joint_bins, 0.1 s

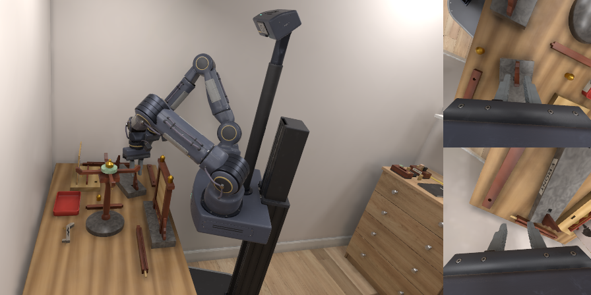R joints 9 32 -4 116 -62 18 72, 471 -290 125, 31 -5 -95, 48 87 11, 38. L joints -20 70 26 77 -47 68 17, 444 -83 107, -10 12 -99, 75 66 1, 25. Torso joints 570. Base. Camera 169 1124 817, -6 -92 -39, -98 -2 20

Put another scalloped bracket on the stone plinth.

130 132 130 124 123 128 114 88 130 117 130 137 129 125 128 69 128 128 128 128
